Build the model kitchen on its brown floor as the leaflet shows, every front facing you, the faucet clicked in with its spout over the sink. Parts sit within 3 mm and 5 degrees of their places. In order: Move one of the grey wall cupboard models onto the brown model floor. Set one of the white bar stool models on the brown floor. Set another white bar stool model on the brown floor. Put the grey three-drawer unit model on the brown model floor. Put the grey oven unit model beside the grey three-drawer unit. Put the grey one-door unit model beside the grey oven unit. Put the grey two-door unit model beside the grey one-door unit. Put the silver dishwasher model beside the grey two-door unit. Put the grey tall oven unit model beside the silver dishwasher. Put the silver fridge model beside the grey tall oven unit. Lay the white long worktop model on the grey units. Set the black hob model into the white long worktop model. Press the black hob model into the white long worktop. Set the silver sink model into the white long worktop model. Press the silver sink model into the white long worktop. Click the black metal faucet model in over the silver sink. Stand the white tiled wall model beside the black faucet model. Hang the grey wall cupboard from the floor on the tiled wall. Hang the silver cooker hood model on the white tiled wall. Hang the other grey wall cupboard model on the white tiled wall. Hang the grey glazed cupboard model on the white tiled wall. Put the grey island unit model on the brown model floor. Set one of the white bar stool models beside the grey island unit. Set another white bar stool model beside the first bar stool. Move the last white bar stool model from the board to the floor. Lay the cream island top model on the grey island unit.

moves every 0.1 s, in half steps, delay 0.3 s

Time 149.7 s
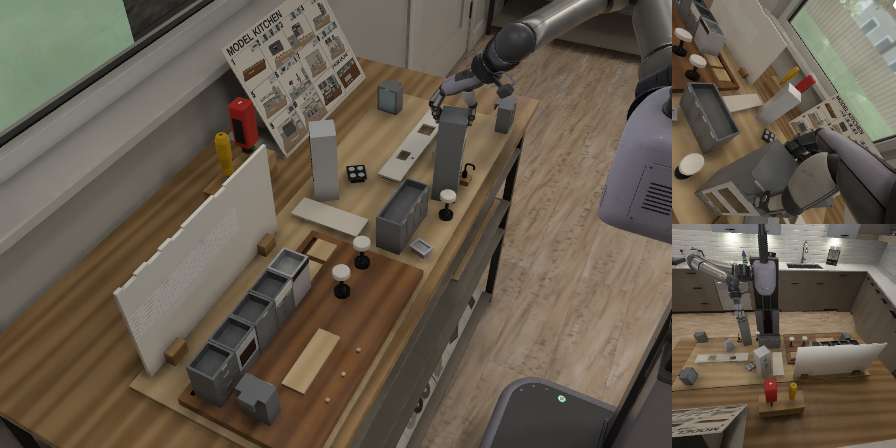C543 R553695531499600500404499527049t513506605i518567605m504568606r490568602e643638557

hold
R500476497
R499448498
R495406507500502500500
R494374518500508500500
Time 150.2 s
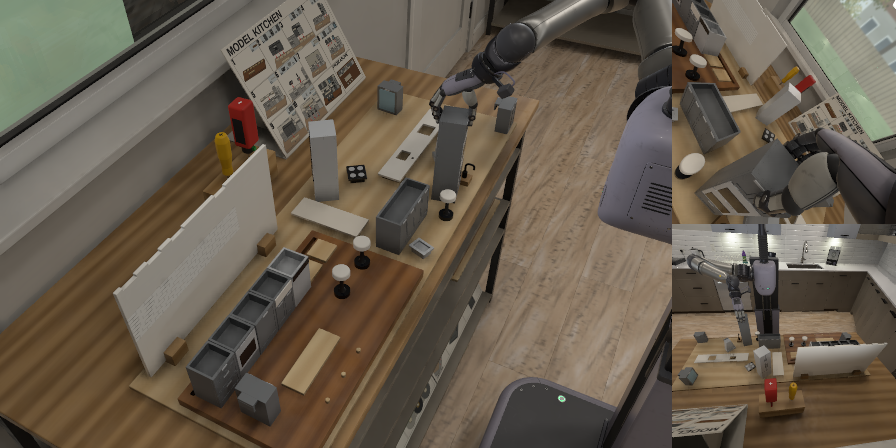C543 R553695530499600500404499527049t513506605i518567605m504567606r490568602e643638557

R486368546499520498500e502466487
R481382571499532498500
R480412575500534497500
R484438561502528499500
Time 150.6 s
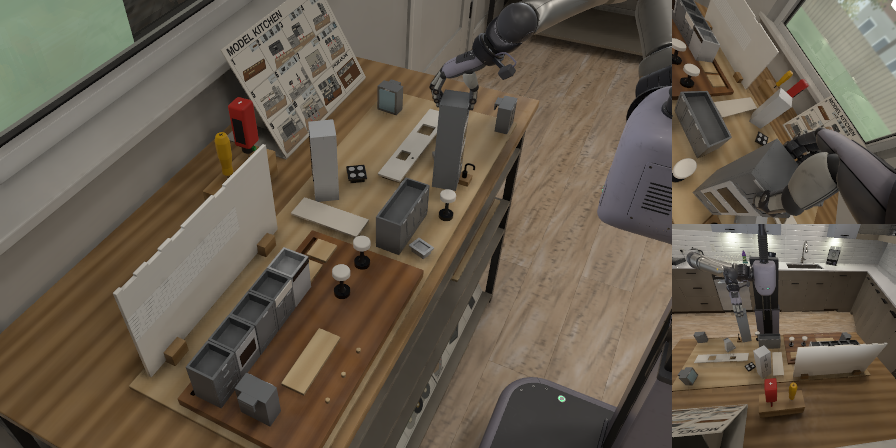C543 R552682532500600500404500528049t513506605i518567605m504567606r490567602e644634556

R489464533
hold
hold
hold
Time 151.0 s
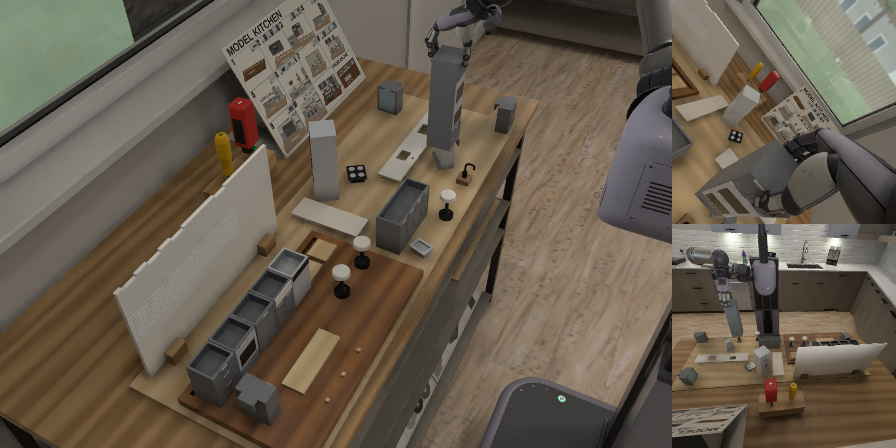C543 R549666544501600499411501545049t513506605i518567605m504567606r490567602e643629554

hold
B501505500
B504513500
B507524500
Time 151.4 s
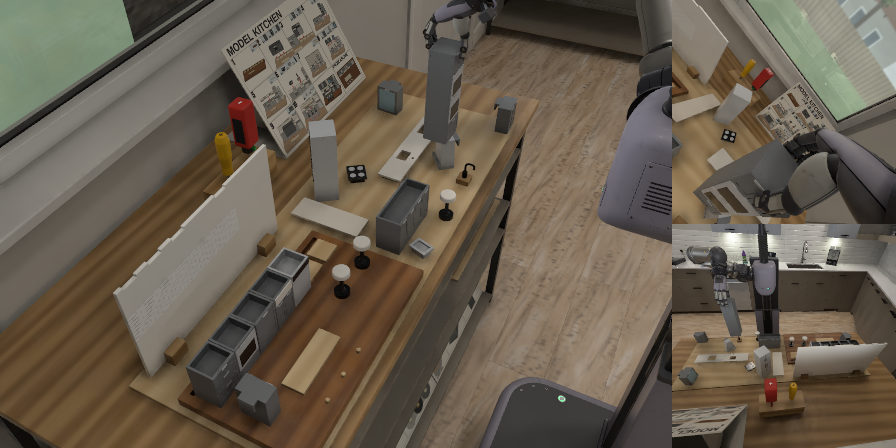C543 R549664546501600500412501547049t513506605i518567605m504567606r490567602e642628554

B509533500
B511542500
B514549500
B516556500
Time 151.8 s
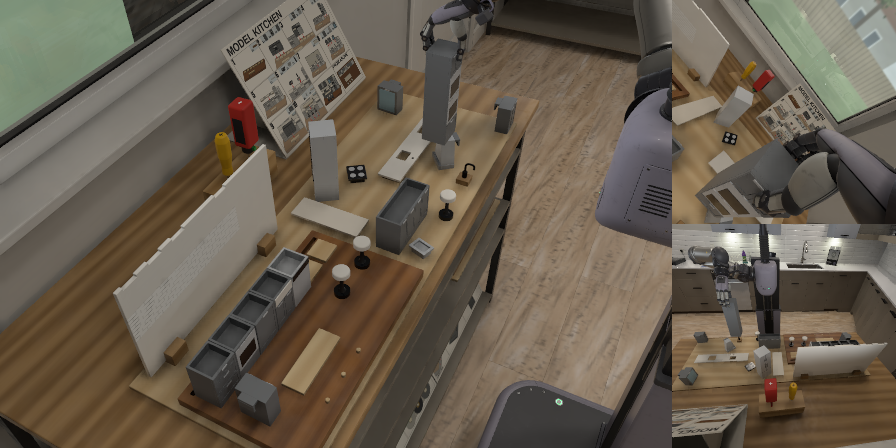C543 R546664543500600499412501547049t513506605i518567605m504567606r490567602e639628550

B517561500
Rt499524497m500492498r499497500 B518565500
B519568500
B519570500
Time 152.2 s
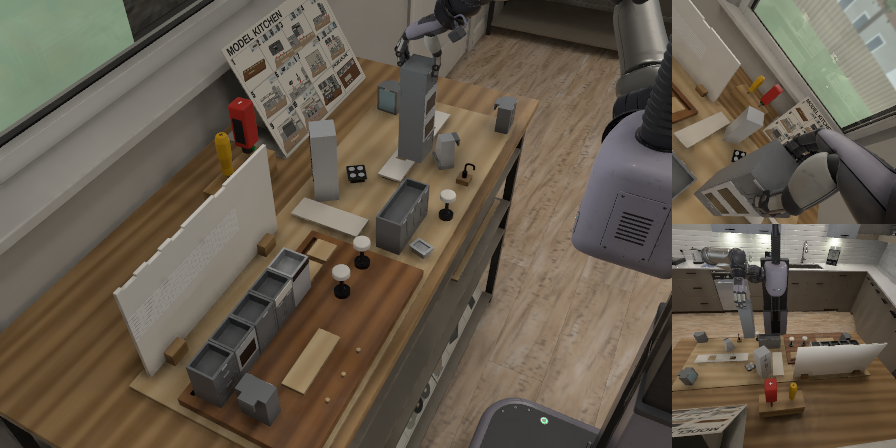C543 R531664528501600500412501547049t513506605i518567605m504567606r490567602e624628535

B519569500
B518567500
B518564500
B517560500
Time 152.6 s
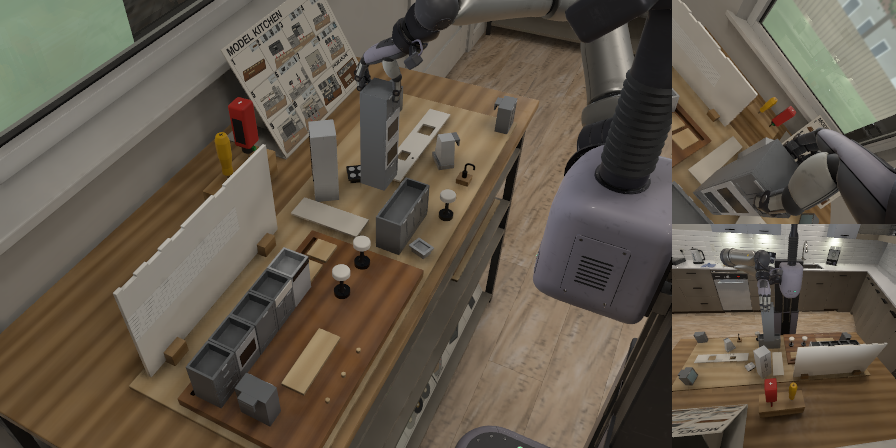C543 R511664507501600500412501547049t513506605i518567605m503567606r489567602e604628515

B515554500
B513547500
R504494499 B511539500
B508530500
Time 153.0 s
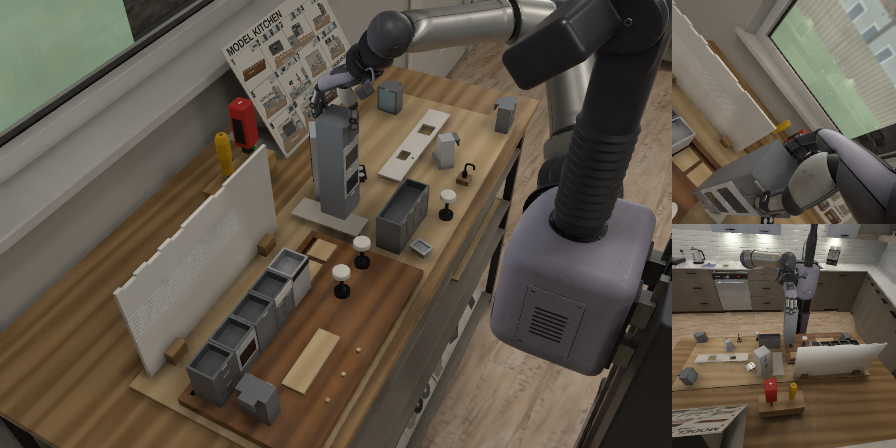C543 R491664486501600500412501547049t513506605i518567605m503567606r489567602e585628495

B505520500
B503510500
hold
hold
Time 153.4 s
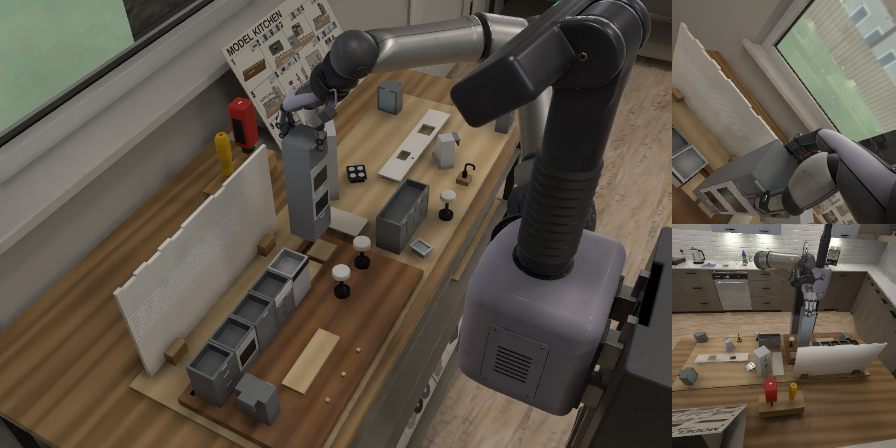C543 R479664473501600500412501547049t513506605i518567605m503567606r489567602e573628482

hold
hold
hold
R499516493
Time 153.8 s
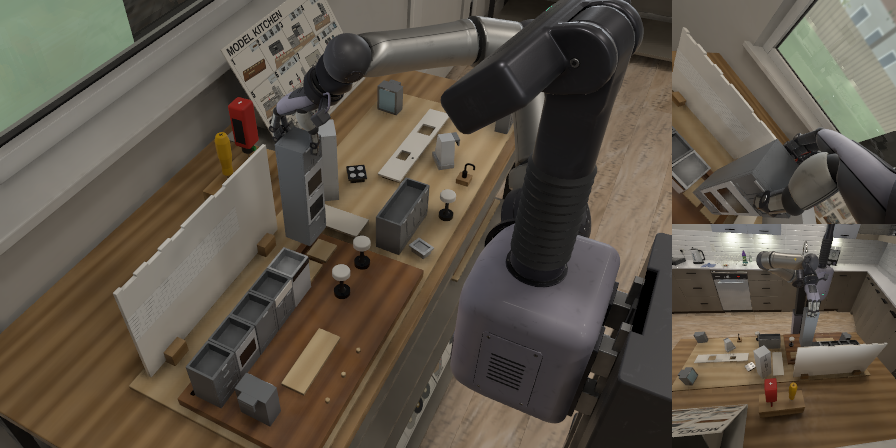C543 R478664472501600500412501547049t513506605i518567605m503567606r489567602e571628480

R500542494
R499574493
R496592493
R498590491
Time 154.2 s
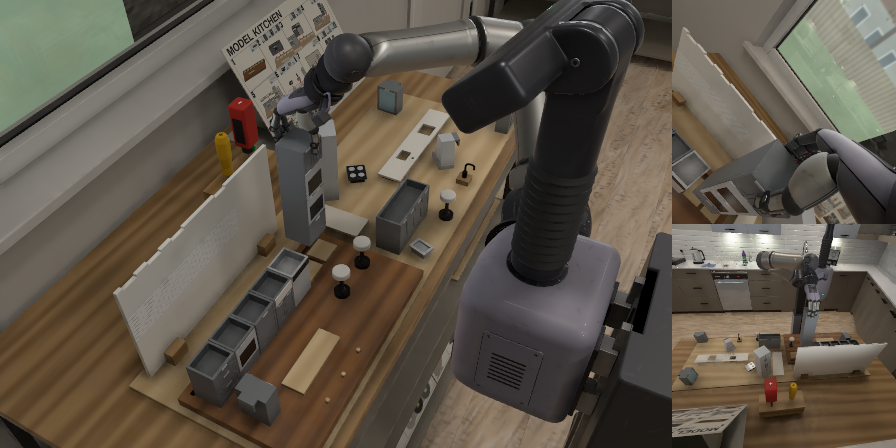C543 R477664472501600500412501547049t513506605i518567605m503567606r489567602e571628480

R499570493
R500540494
hold
hold
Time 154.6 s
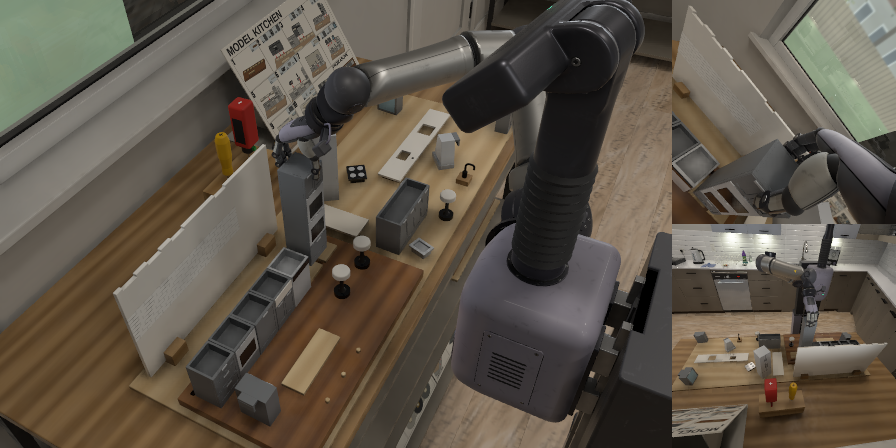C543 R477681471501600500412501547049t513506605i518567605m503567606r489567602e570633482

hold
hold
hold
R500494497
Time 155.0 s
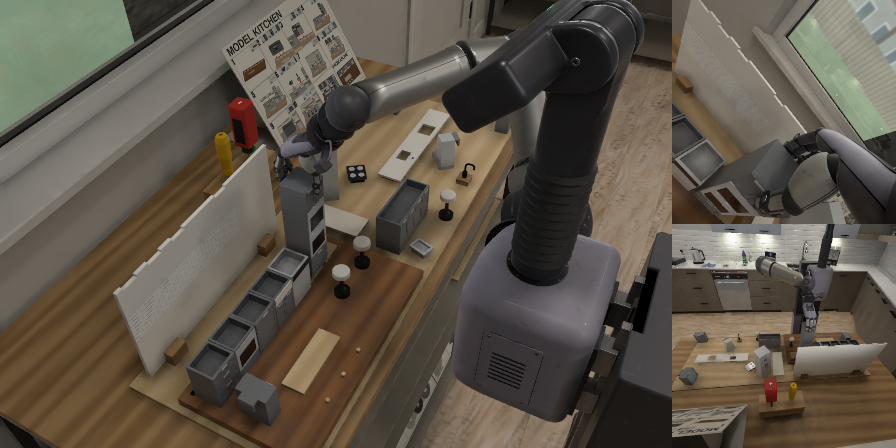C543 R477685471501600500412501547049t513506605i518567605m503567606r489567602e570633482

hold
hold
R500494497
hold
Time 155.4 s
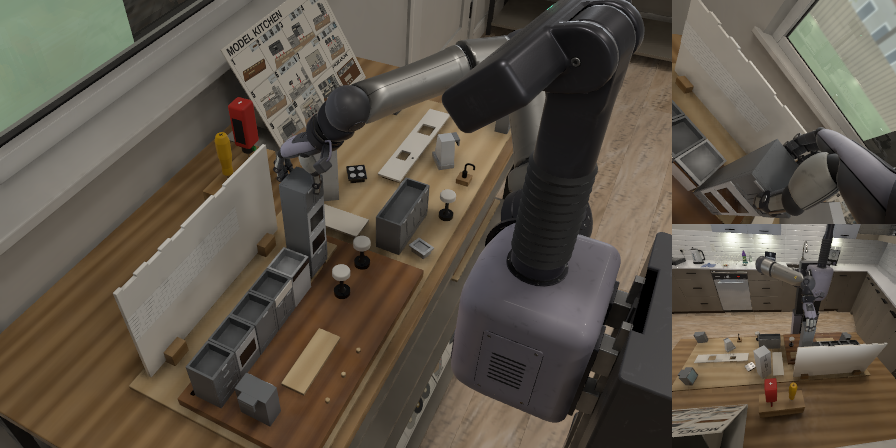C543 R477685471501600500412501547049t512506605i518567605m503567606r489567602e570633482

hold
R499498493i499486498m501491497r501497500
R495500488500502500500
R494504487
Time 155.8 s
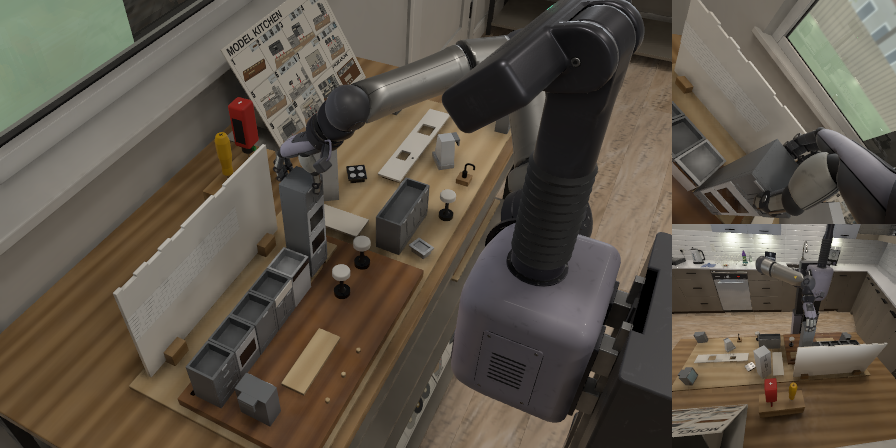C543 R477685471501600500412501547049t512506605i518567605m503567606r489567602e570633482

R495506488
R498506491502500499500
R500506494
R500506497
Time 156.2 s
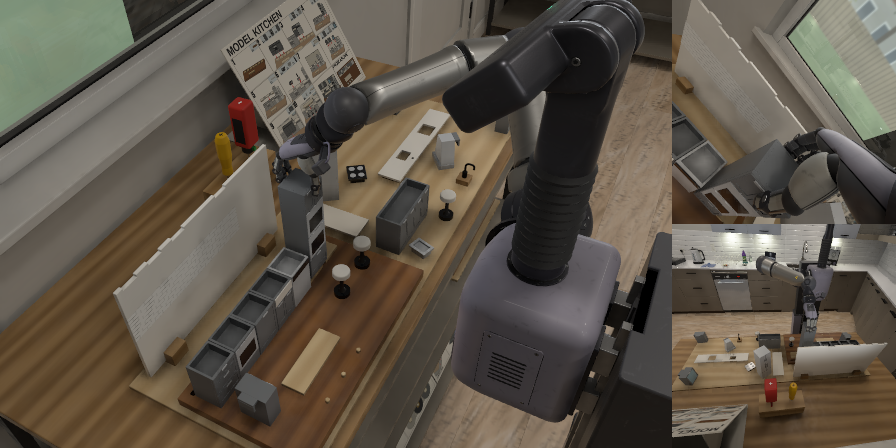C543 R476685470501600500412501548048t512506605i517567605m504567605r490567602e569633482

R500506497e498510504
R500504497
R500502497
R500502497501500502500
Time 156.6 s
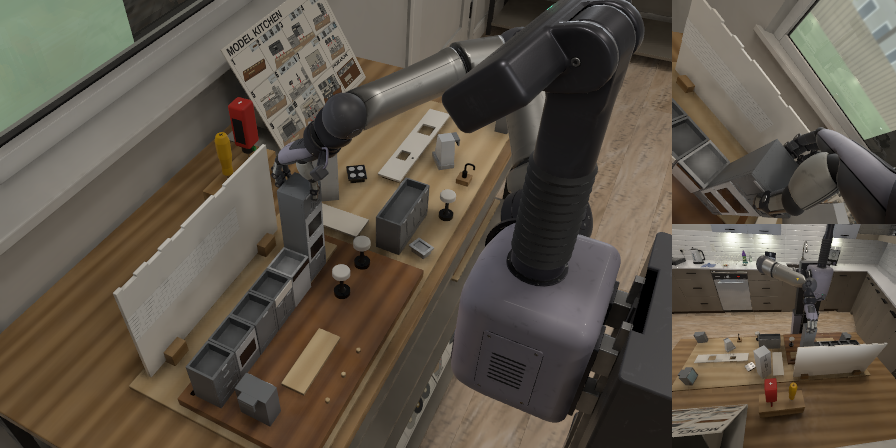C543 R476687470501600500412501548048t512506605i517567605m504567605r490567602e568632482

R500500497
R500498497501500504500
R500498497
R500500497
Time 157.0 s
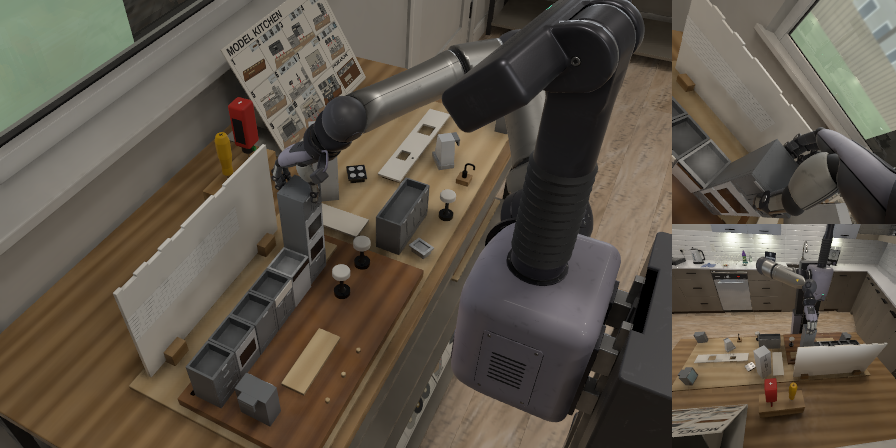C543 R476689470501600500412501548048t512506605i517567605m504567605r490567602e567634482

R500502497
hold
hold
hold
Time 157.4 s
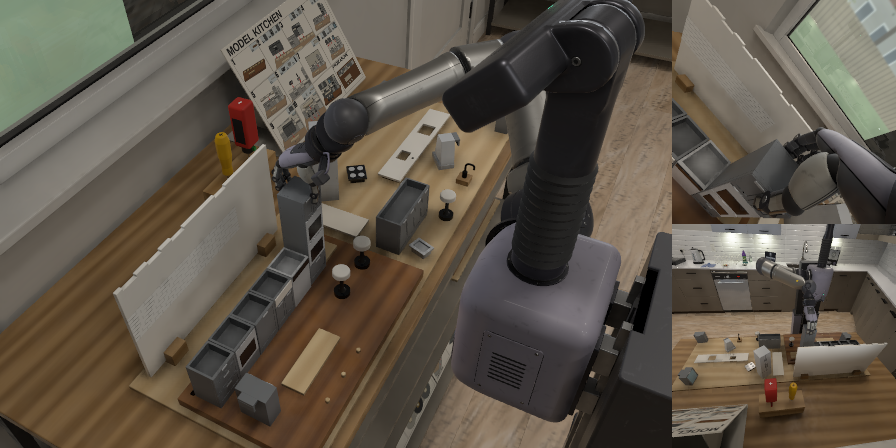C543 R476689470500600500412499548048t512506605i517567605m504567605r490567602e568634483

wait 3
R500500497t500512499i500494499m500496499r500498500
Rt500501500i500499500m500499500r500499500
Rt500499500i500502500m500502500r500502500
Rt500498500i500503500m500503500r500503500
Rt500497500i500504500m500504500r500505500
Rt500495500i500509500m500508500r500509500
Rm500508500
Rt501500500m499506500
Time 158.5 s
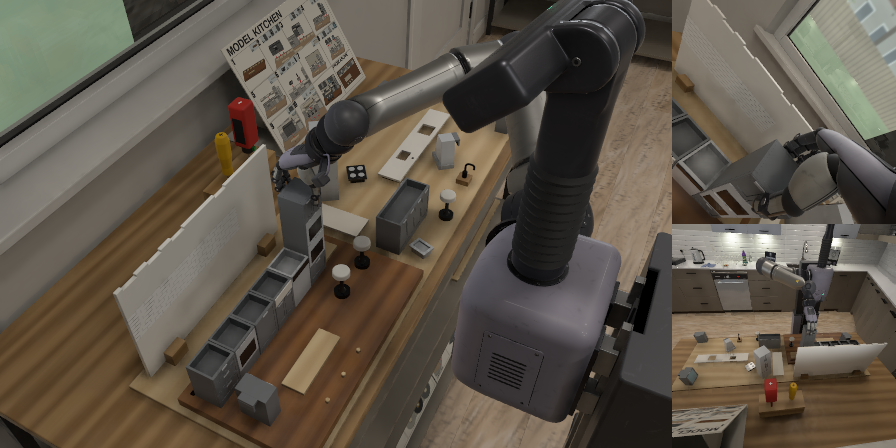C543 R476690469499600501412499548054t512503605i517569605m504569605r490569602e568634483

Rt500502500
Rt500502500
hold
hold
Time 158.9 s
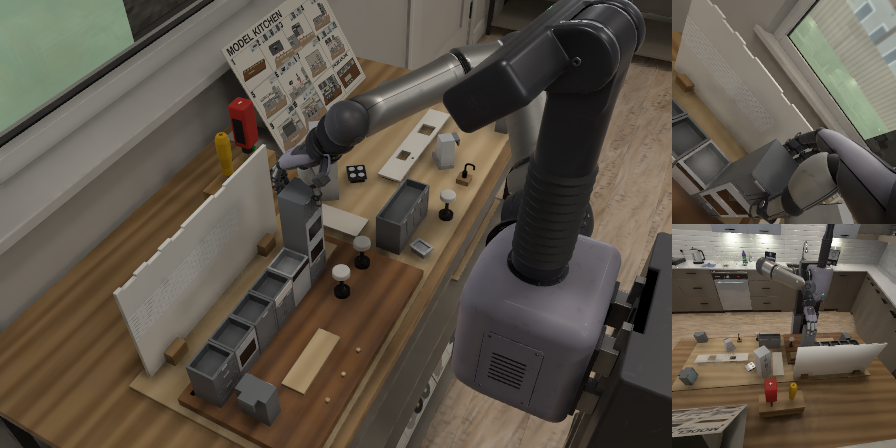C543 R476690469499600501412499548066t512499605i517577605m504577605r490577602e568634483

R499488498
R499478498
R499470498
R500470497
R500470497
R499470498500502500500t500498500i500503500m500502500r500503500
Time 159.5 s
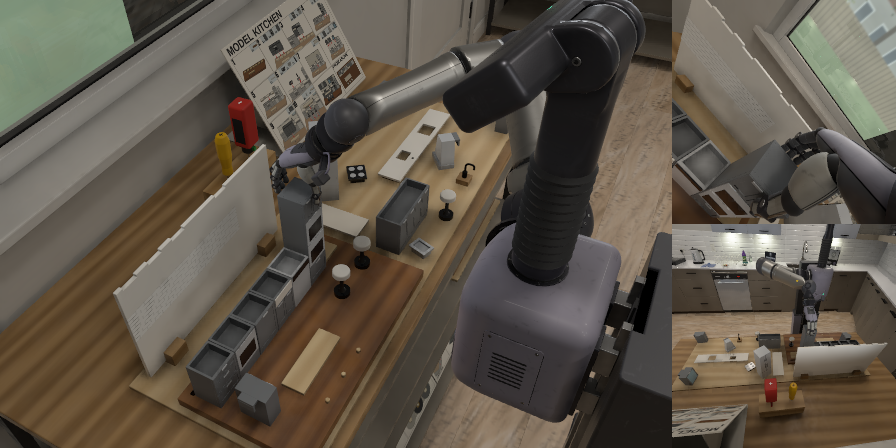C543 R476688470499600501412499548064t512501605i517578605m503578605r490578602e568634483

R496470501500504500500
R495474504499506498500i500502500m500502500
R492478506497510500500
R491486511498514501500
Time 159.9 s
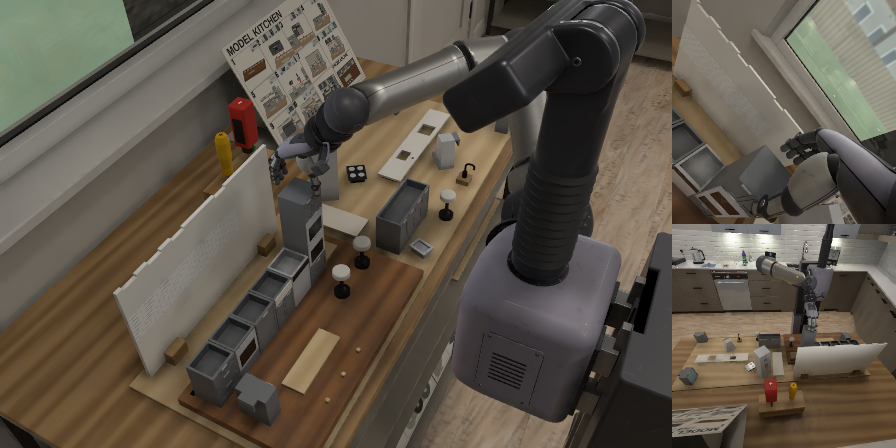C543 R476683470499600501412499548065t512500605i517578605m503578605r489578602e569632482

R484490521497524503500
R476496534495534504500
R466498547494550505500
R460500558492562506500e448488489
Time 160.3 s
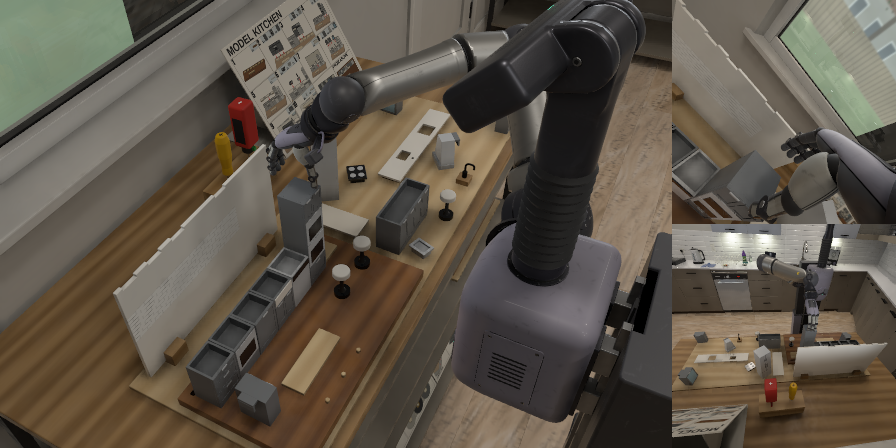C543 R475680471499600499415500553069t512499605i517580605m503580605r489580602e568631481

R457500563492570509500e441490487
R459500566493574511500e437492485
R465500567496576511500e439492484
R472500566496576511500
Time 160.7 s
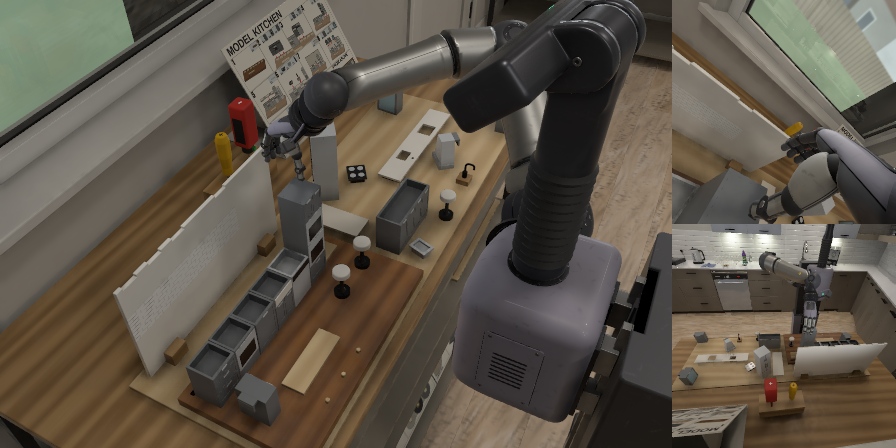C543 R470679479496600496432500573069t512499605i517580605m503580605r489580602e561628480

R479500565499576511500
R485500563500574513500
R495500562502574512500
R504498560502574512500e453510485
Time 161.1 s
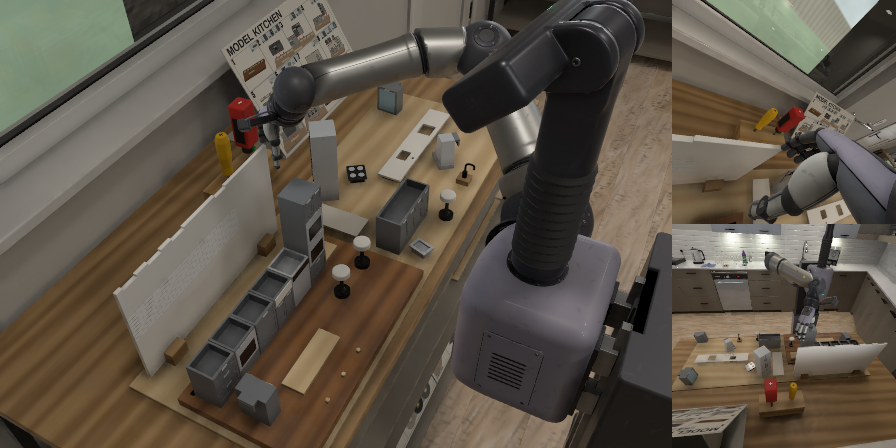C543 R463679491488599496471500596069t512499605i517580605m503580605r489580602e551627477

R512500558503576510500e457516487
R521500556505576512500
R530500553506576510500
R537502553508574509500
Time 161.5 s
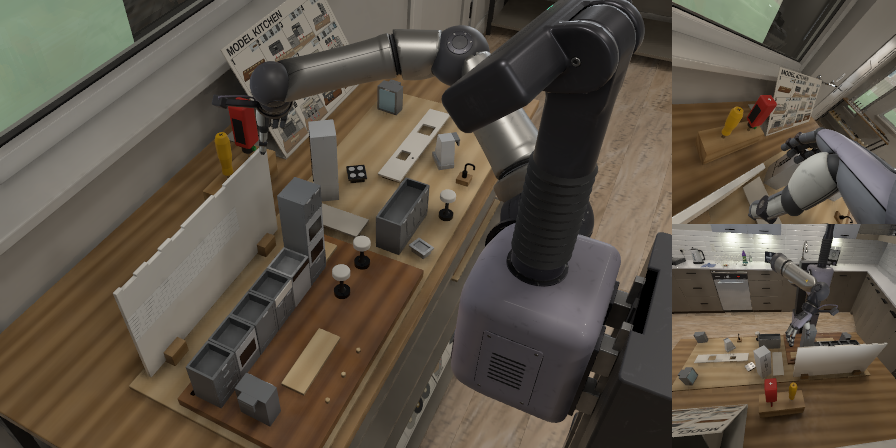C543 R461680502481598503516500599069t512499605i517580605m503580605r489580602e541627474

R544508552508574509500
R550516549509574508500
R557526549511576507500
R561534548512574505500e480542504
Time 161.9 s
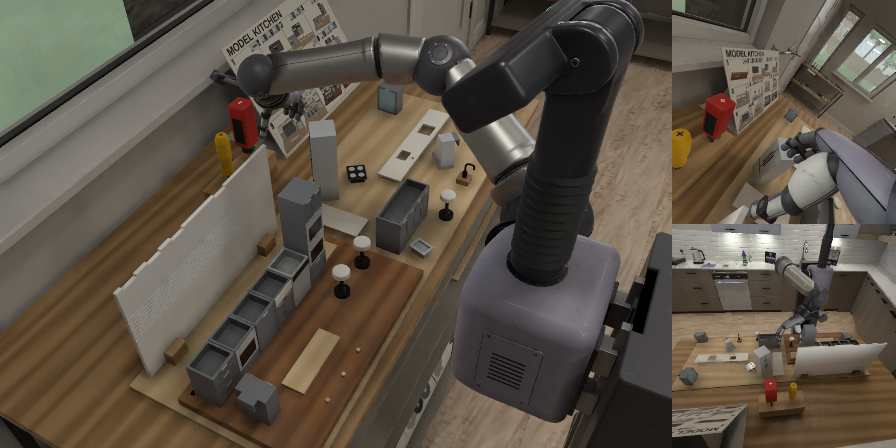C543 R465680513478596515558500581069t512499605i517580605m503580605r489580602e535630472

R563538546512572505500
R560538543512566505500
R550530534510554502500
R537522521508538501500
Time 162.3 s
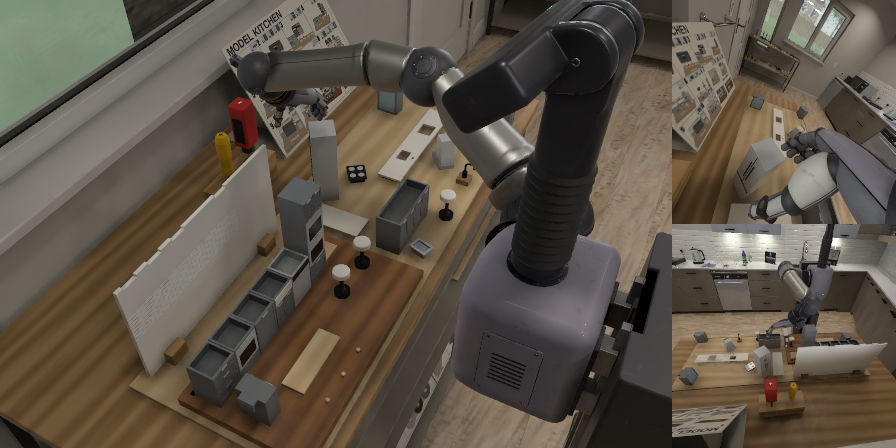C543 R475684522484594529588500547069t512499605i517580605m503580605r489580602e531634471

R521510509506522500500
R510504502
hold
hold
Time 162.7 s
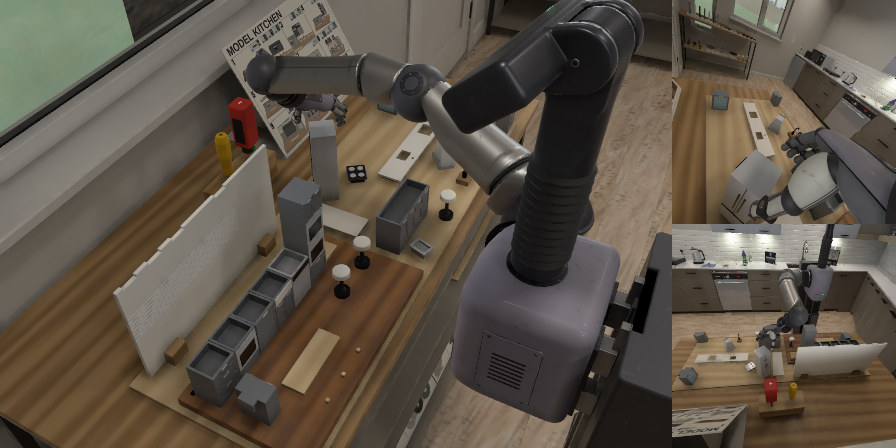C543 R484690530494592539599500514069t512499605i517580605m503580605r489580602e528642472

hold
R500506506
R500516516
R500526518
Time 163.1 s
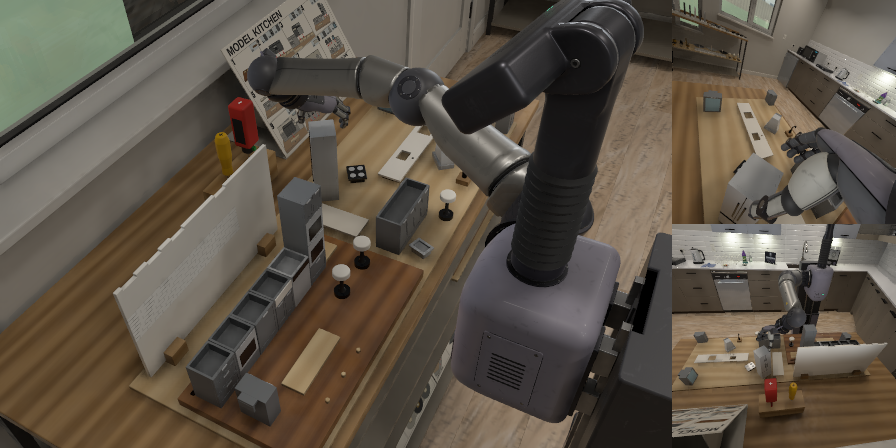C543 R485691530496591540599500510069t512499605i517580605m503580605r489580602e527643472

R500532516
R500536506500498500500
R500536500
R500536497
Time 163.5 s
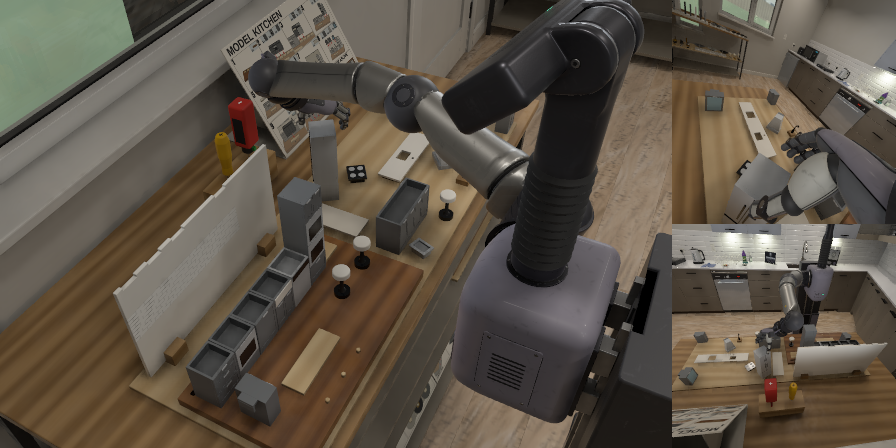C543 R485694533496592540599500510069t512499605i517580605m503580605r489580602e525646471

R502532499
R500522497
hold
R502500496
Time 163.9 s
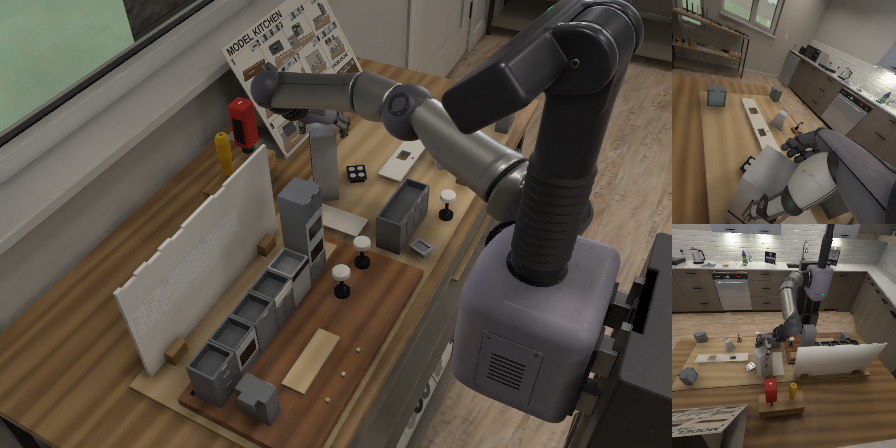C543 R485701534495592540599500511069t512499605i517580605m503580605r489580602e524649471

Rt500504500i500497500m500496500r500496500
R503498497i500496500m500495500
Rt500504500i500496500m500495500r500496500
Rt500504500i500496500m500495500r500496500
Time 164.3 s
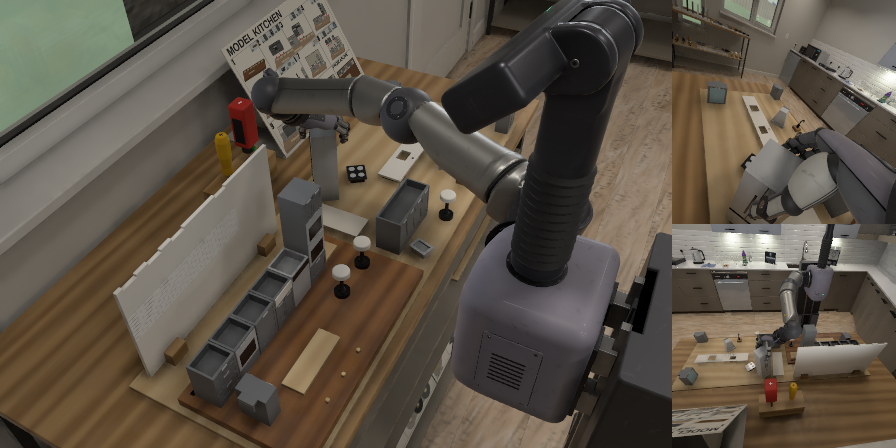C543 R485703534495592540599500511069t512499605i517580605m503580605r489580602e524651471

R500498497t500504500i500496500m500495500r500495500
Rt500504500i500496500m500495500
Rt500504500i500496500m500495500r500495500
Rt500504500i500496500m500498500r500495500
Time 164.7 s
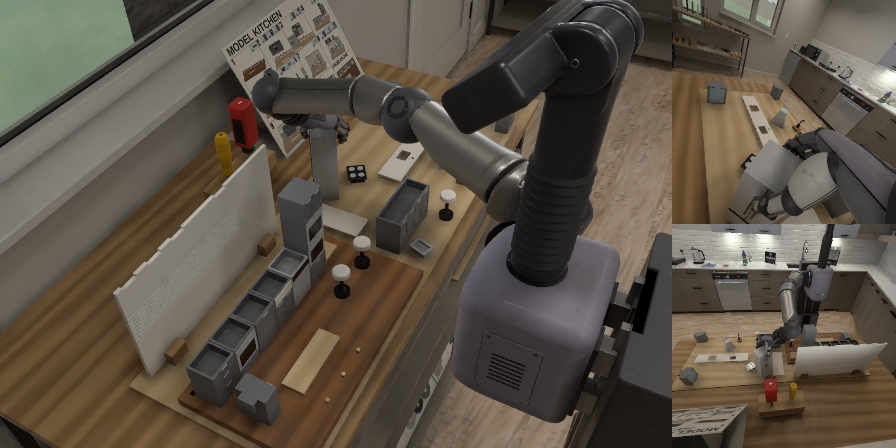C543 R485703534495592540599500511058t513504605i517575605m503574605r490575602e524651471

Rt500499500i500496500m500501500r500495500
Ri500495500m500501500r500501500
Rt500508500i500497500m500497500r500499500
Rt501519498i500493499m500494499r500498500
Rt502526496i500489499m500492499
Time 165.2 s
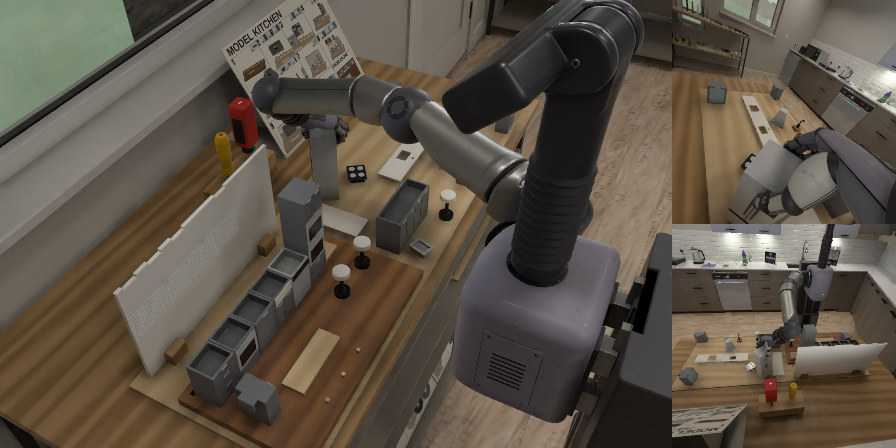C543 R485703534495592540599500511053t513505605i517570605m503571605r490570602e524651471

Rr500497499
Rt501524496i500486498m500491498r500496499
hold
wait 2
R500476497
